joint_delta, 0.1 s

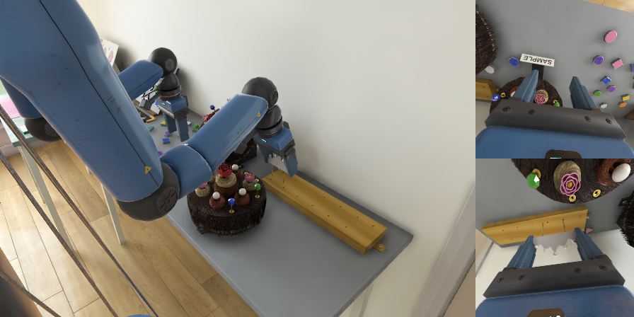R joints -17 10 96 -5 -86 13, 556 -92 151, 35 2 -94, -6 100 0, 76. L joints 3 -2 112 0 -106 0, 428 236 147, 7 0 -100, -5 100 0, 63. Torso joints 845. Camera 59 -595 620, 49 68 -54, 80 -59 -2

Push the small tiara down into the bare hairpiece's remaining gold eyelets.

R438489530482475557494
